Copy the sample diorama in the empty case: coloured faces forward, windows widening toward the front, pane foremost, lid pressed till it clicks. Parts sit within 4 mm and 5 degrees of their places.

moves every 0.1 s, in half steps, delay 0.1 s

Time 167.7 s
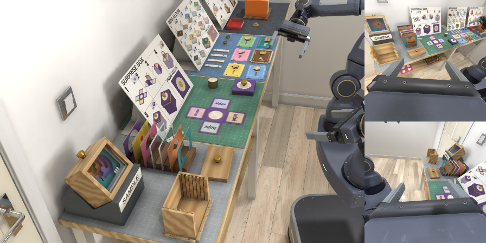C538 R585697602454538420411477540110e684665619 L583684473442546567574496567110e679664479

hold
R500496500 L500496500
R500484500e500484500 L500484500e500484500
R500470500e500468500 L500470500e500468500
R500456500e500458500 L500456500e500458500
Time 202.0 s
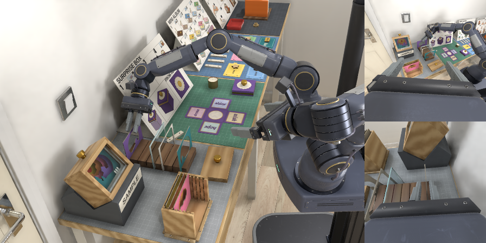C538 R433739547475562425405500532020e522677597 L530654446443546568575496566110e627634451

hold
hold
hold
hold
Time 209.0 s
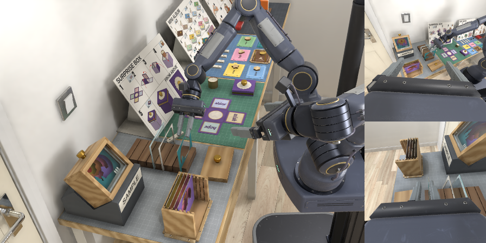C538 R483730527475560424405500531020e549651612 L530654446443546568575496566110e627635451

R502518516e496516520
R501512507e495512513
hold
hold
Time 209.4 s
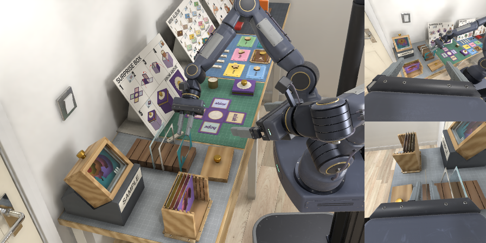C538 R483733531475561424405501531020e548653615 L530654446443546568575496566110e627634451

R503498499
hold
hold
R503512499499502502500
R503526499
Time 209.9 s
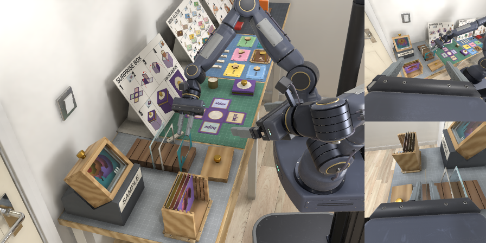C538 R483734530475560424405500532020e548654615 L530654446443546568575496566110e627634451

R503526499
R503518499
hold
hold
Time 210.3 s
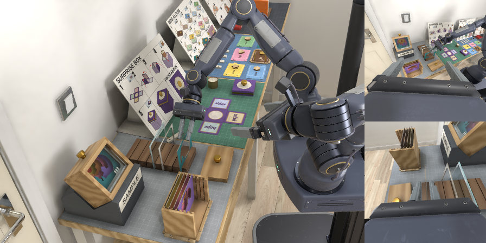C538 R483738530474560424405500532020e546657616 L530654446443546568575496566110e627634451

hold
R502500501500500500480
hold
hold
hold
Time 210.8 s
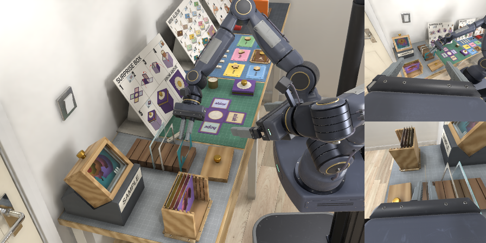C538 R483739530474560424405500532002e545657616 L530654446443546568575496566110e627634451

hold
hold
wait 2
R502468501
R502434501
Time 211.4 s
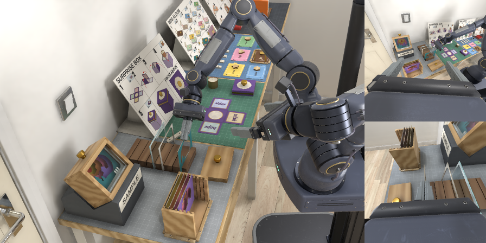C538 R483736530474560424405500532001e547655615 L530654446443546568575496566110e627634451

R504408500
R503398497
R503392493
R502396484
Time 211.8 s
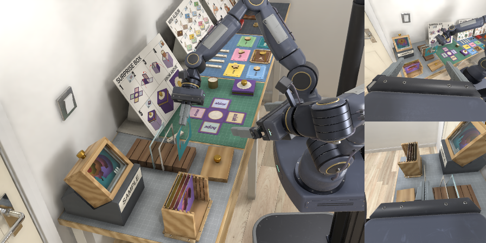C538 R483715529474560424405500532001e557643610 L530654446443546568575496566110e627634451

R506414455
R507438427
R508466404
R507488395
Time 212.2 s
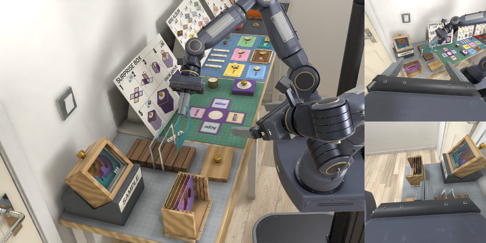C538 R484702518474560424405500532001e560639604 L530654446443546568575496566110e627634451

R508498393499500502500e462506452
R507500395
R506500396
R508500393
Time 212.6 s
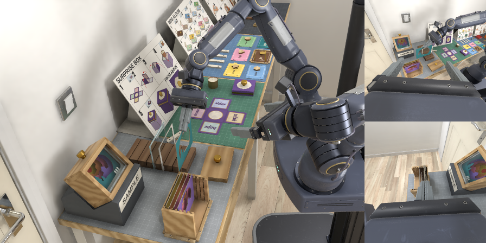C538 R485702491474560424405500532001e551639589 L530654446443546568575496566110e627635451

R508500397
R508502404
R507504421
R507508436
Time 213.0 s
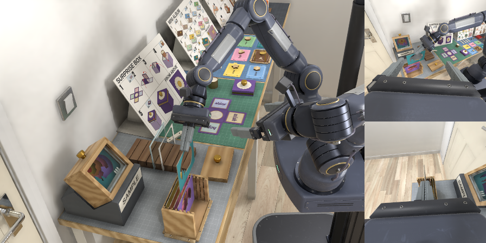C538 R486702470474560424405500532001e547640572 L530654446443546568575496566110e627635451

R503514460
R504518480
R502510494
hold
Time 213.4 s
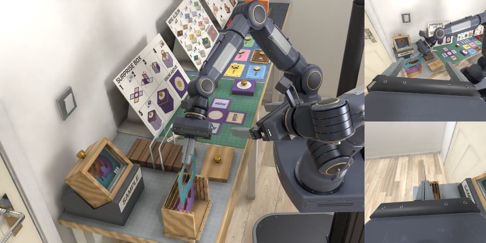C538 R487706464474560424405500532001e546642567 L530654446443546568575496566110e627635451

hold
hold
R503512503500498500500
R502526505
R502532505
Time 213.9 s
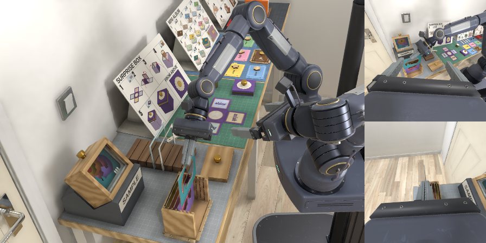C538 R487708464475560424405500531001e544643567 L530654446443546568575496566110e627635451

R503532503
R504544502
R502556501
R501570503
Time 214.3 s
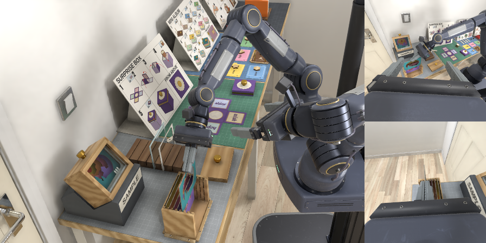C538 R487717464475560424405500531001e539648567 L530654446443546568575496566110e627635451

R503572503
R504564502
R504552502
R504536502
